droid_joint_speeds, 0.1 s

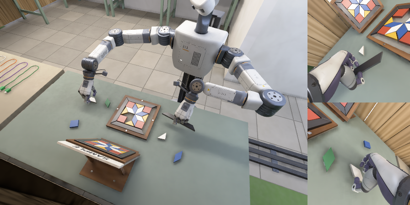R joints 74 66 -74 83 83 -53 1, 631 -422 13, 0 0 -100, 97 25 0, 23, tips 16 20 106, 16 73 108, 7 43 74, -10 40 66, -21 39 60. L joints 91 45 -91 126 54 -83 81, 501 120 56, 0 0 -100, -100 3 0, 10, tips 17 -29 107, 18 -63 109, 7 -45 63, -10 -42 56, -22 -41 51. Torso joints 609. Base. Camera 972 234 786, -54 -31 -78, -53 85 3

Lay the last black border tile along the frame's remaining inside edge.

[-0.03, 0.00, -0.01, 0.00, -0.01, 0.03, 0.01, 0.76, 0.000, 0.000, 0.000, 0.000, 0.000, 0.000, 0.000, 0.000, 0.000, 0.000, 0.000, 0.000, 0.000, 0.000, 0.000, -0.05, -0.52, 0.01, -0.30, -0.02, -0.64, 0.91, 1.00, 0.000, 0.000, 0.000, 0.000, 0.000, 0.000, 0.000, 0.000, 0.000, 0.000, 0.000, 0.000, 0.000, 0.000, 0.000, 0.017, 0.000, 0.000, 0.00]
